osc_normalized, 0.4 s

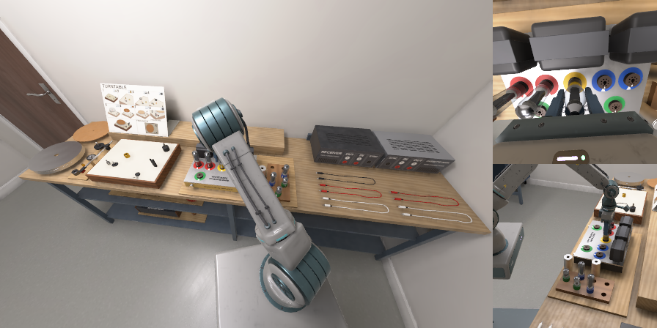R 612 164 129, 0 0 -100, -29 -96 0, 39. Base. Head -10 48. Camera 2 137 759, 66 -12 -74, -17 -99 0

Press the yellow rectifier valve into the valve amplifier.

[0.005, 0.000, -0.006, 0.005, -0.008, 0.002, -0.09, 0.000, 0.000, 0.000, 0.000, 0.000]
